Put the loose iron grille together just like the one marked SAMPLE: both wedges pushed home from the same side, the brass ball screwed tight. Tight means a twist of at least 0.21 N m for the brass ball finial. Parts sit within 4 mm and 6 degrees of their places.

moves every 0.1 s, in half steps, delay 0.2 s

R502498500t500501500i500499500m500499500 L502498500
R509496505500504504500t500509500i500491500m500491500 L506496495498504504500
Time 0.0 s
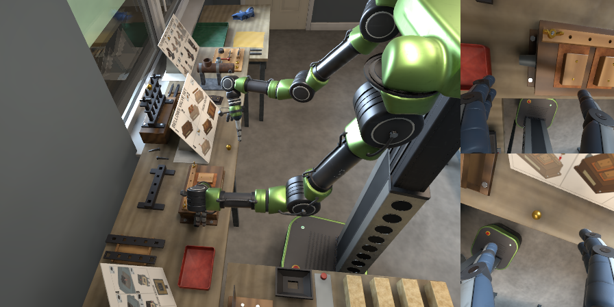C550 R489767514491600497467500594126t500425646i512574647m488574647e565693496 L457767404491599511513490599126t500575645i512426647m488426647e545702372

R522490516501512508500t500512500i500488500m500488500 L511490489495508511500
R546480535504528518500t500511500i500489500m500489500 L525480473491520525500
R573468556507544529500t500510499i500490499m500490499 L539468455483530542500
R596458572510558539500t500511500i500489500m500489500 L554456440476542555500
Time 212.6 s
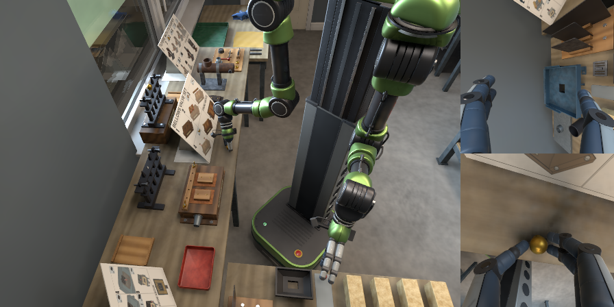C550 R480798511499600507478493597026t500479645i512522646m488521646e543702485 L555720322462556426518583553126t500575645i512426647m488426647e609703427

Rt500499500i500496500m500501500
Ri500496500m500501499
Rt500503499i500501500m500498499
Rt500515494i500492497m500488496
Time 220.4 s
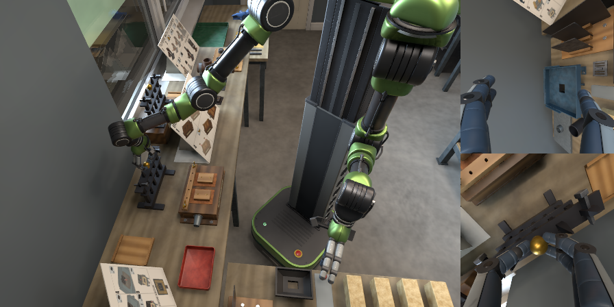C550 R392754452496599489444489418017t500483644i512517646m488518646e463675472 L555720323462556426518583553126t500575645i512426647m488426647e609703427

hold
R504502500498542500500
R504502500498582500500t500528487m500470484
R506502499498610500500
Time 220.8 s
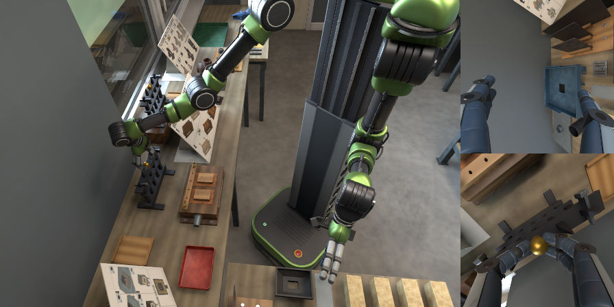C550 R392754452496599489444489418017t500483644i512517646m488518646e463675472 L555720322462556426518583553126t500575645i512426647m488426647e609703427

R506502499500618500500
R506500501500620500500
R506500499498620498500
R506502499498620500500
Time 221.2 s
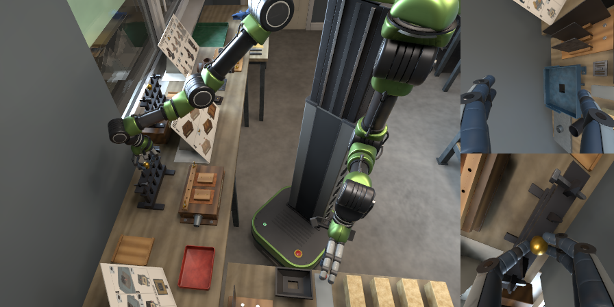C550 R392754451490599493409488460017t500483644i512517646m488518646e461674474 L555720322462556426518583553126t500575645i512426647m488426647e609703427

R504502500498622500500
R504502500498622500500
R502500500496622500500
R502500500498620502500
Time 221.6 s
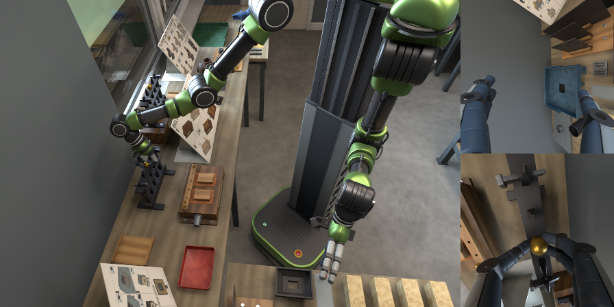C550 R392754451488599502406488531017t500483645i512517646m488518646e464678478 L555720322462556426518583553126t500575645i512426647m488426647e609703427

R502500500498614502500
R504500500498580502500
R504500500498542502500
hold
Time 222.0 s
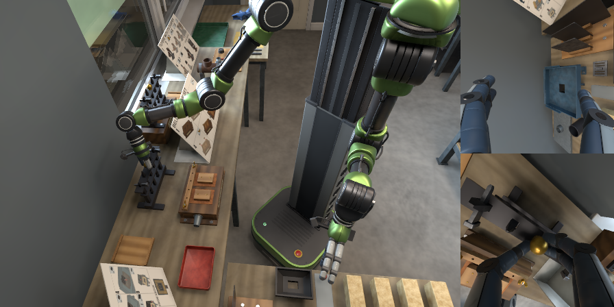C550 R392754451492599509450488585017t500483645i512517646m488518646e471685481 L555720322462556426518583553126t500575645i512426647m488426647e609703427

hold
hold
R502500500497498494500t500521491i500481492m500477489
R502496500495496490500t500507498i500493498m500492497
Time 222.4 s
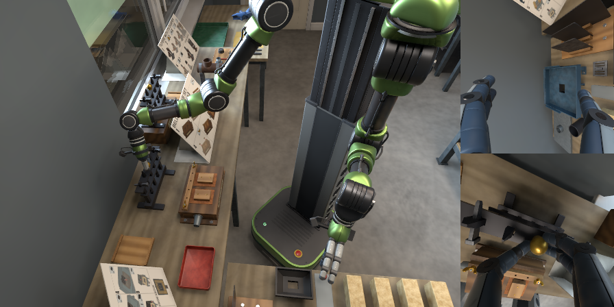C550 R392754451493599509466489593017t500483645i512517646m488518646e474687482 L555720323462556426518583553126t500575645i512426647m488426647e609703427

R502496500495494490500t500499500i500501500m500501500
R502496500498484496500t500498500i500502500m500502500
R504498502500446500500t500497500i500503500m500503500
R504498504500404500500
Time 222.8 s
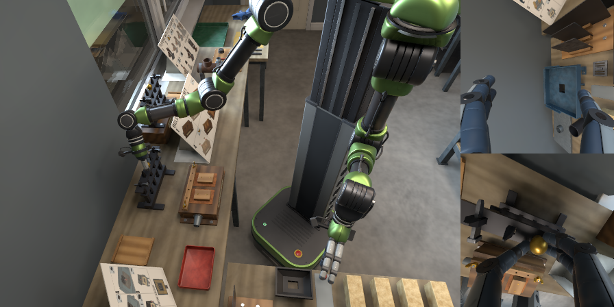C550 R392754450497600507464492593020t500481645i512518646m488519646e471685482 L555720323462556426518583553126t500575645i512426647m488426647e609703427

R506498503500374500500i500502500
R504496502500364498500
R506496501502360498500
R504494502502360498500
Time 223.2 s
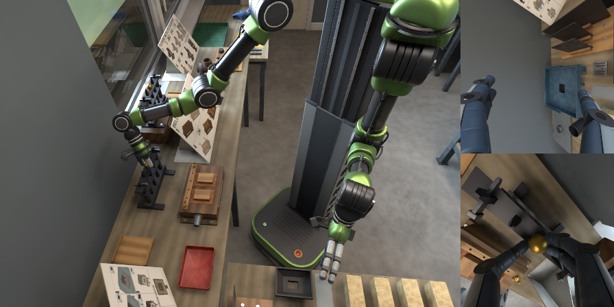C550 R392754451494600505425492566026t500478645i512521646m488521646e465679480 L555720323462556426518583553126t500575645i512426647m488426647e609703427

R504496504502360498500t500499500m500501500
R504496504502360498500i500501500
R505496506502360500500t500498500
R502496504502368500500
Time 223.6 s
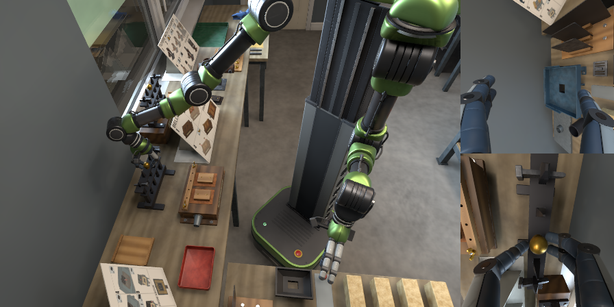C550 R392754451492600499401492487027t500478645i512522646m488522646e458671474 L555720322462556426518583553126t500575645i512426647m488426647e609703427

R502496504502408500500
hold
hold
hold
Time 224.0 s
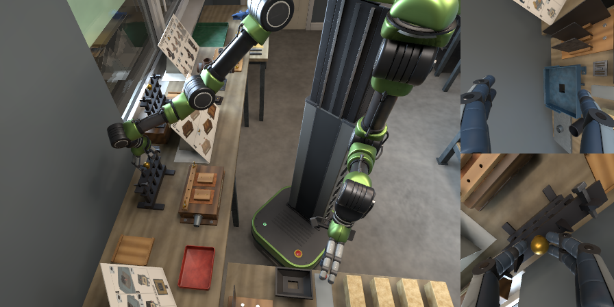C550 R392754452496600494438493422029t500476645i512522646m488523646e462674470 L555720323462556426518583553126t500575645i512426647m488426647e609703427

hold
Rt500503500i500497500m500497500
R504498502500504500500t500504500i500496500m500496500
R504498502500506500500t500504500
R502498502500516500500t500499500i500501500m500501500
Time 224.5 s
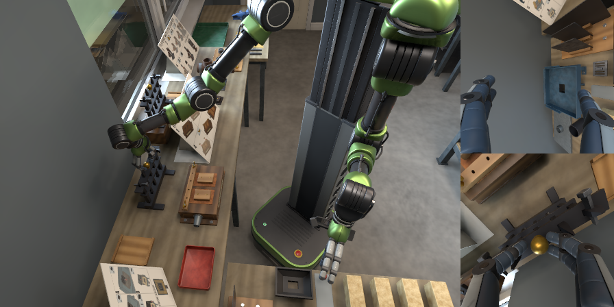C550 R392754452496600495443493418029t500477645i512522646m488522646e463674470 L555720323462556426518583553126t500575645i512426647m488426647e609703427

R502498500500554502500t500506498i500496499m500495499
R504498498498598502500t500513495i500490497m500489497
R506498497498626500500t500512496i500491497m500490497
R506496497500636500500t500512496i500490497m500489497
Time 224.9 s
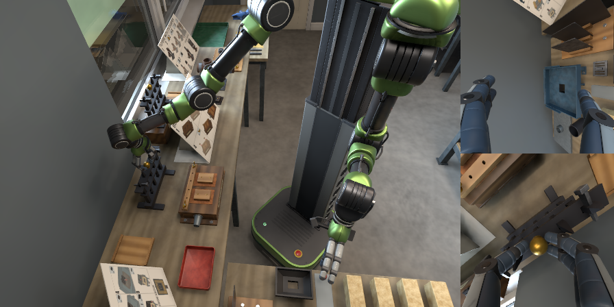C550 R392754452495600495434493426024t500479645i512520646m488521646e461673470 L555720322462556426518583553126t500575645i512426647m488426647e609703427

R504496500500640498500t500513495i500490497m500488496
R504496498498640500500t500514494i500488496m500487495
R504496498498640500500t500516493i500487495m500486494
R504496498498640500500t500517493m500485494
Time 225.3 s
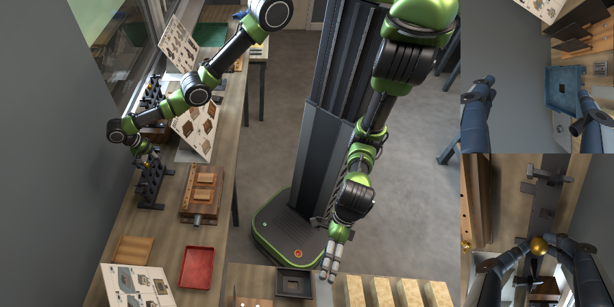C550 R392754451492600501400492495019t500482644i512518646m488519646e458671474 L555720323462556426518583553126t500575645i512426647m488426647e609703427

R502496498498640500500t500518493i500485495m500483494
R502496498496632500500
R502496498496594500500
hold
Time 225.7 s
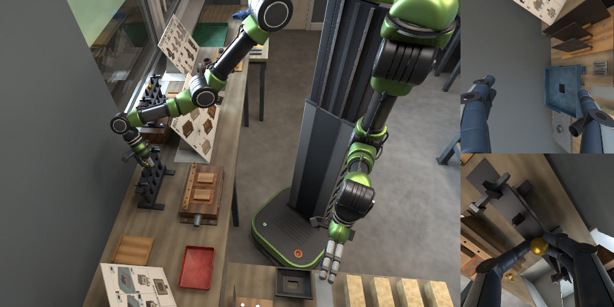C550 R392754451495600507431492572018t500483644i512517646m488519646e465680480 L555720323462556426518583553126t500575645i512426647m488426647e609703427

R502496500498516502500t500517493i500486495m500484494
Rt500516493i500487495m500485494
Rt500515494m500486495
Rt500511496i500491497m500489497
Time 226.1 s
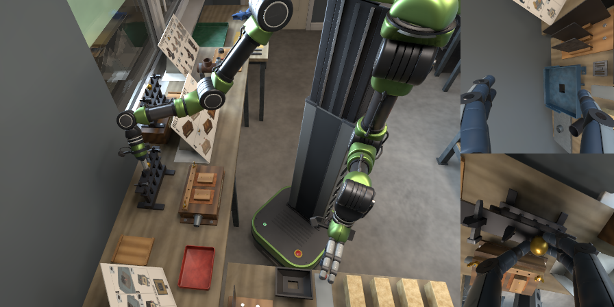C550 R392754451498600507466493594018t500483644i512517646m488519646e471685482 L555720323462556426518583553126t500575645i512426647m488426647e609703427

R502496500500498500500t500504499i500497499m500496499
R502496500500496500500t500499500i500501500m500501500
R504496500500492500500t500498500i500502500m500502500
R504496500500484500500t500497500i500502500m500503500
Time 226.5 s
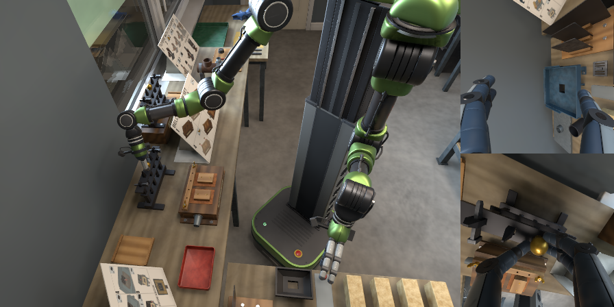C550 R392754450498600506465493594020t500482644i512518646m488519647e471685482 L555720323462556426518583553126t500575645i512426647m488426647e609703427

R504498502500446502500
R504498504502404502500i500501500
R506498503502374500500
R504496504500364498500
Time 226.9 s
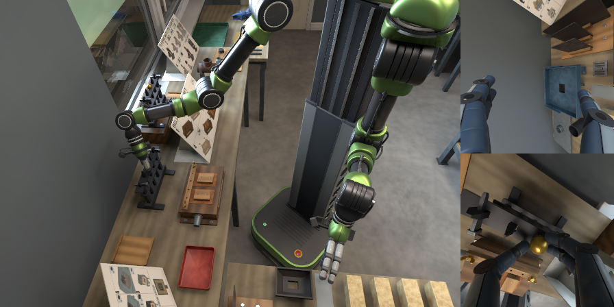C550 R392754451496600506447493585026t500479644i512521646m488522647e469683482 L555720323462556426518583553126t500575645i512426647m488426647e609703427

R504496504500362498500t500501500
R506496503500360498500i500501500
R506496503502360498500
R504496504502360498500t500499500
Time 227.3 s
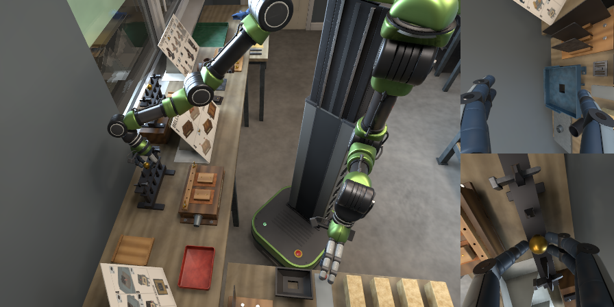C550 R392754451492600501402492519026t500479644i512521646m488523647e460674477 L555720322462556426518583553126t500575645i512426647m488426647e609703427

R502496504502360500500
R502496504502368500500
R502496504502408500500t500499500
Rt500498501i500501500
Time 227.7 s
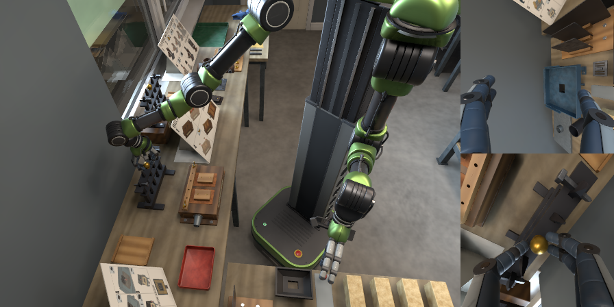C550 R392754451494600495422492438027t500478645i512522646m488523647e459671472 L555720323462556426518583553126t500575645i512426647m488426647e609703427

R502498502502486502500
hold
hold
Rt500504500i500496500m500496500
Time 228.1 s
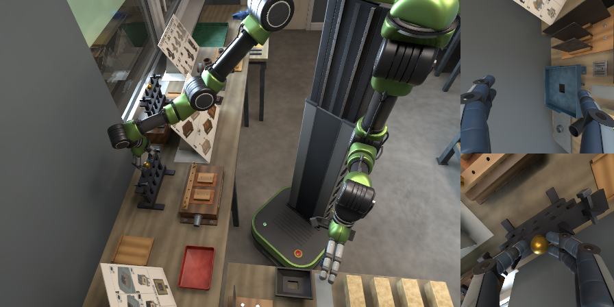C550 R392754452496600494443493418029t500477645i512523646m488523647e462674470 L555720323462556426518583553126t500575645i512426647m488426647e609703427

R504498500500504500500t500505500m500495500
R504498500500508500500i500495500m500495500
R504498500500518500500t500502499i500499499m500498499
R504498500498554500500t500508497i500495498m500494498
R504498500498596502500t500514494i500491497m500489496
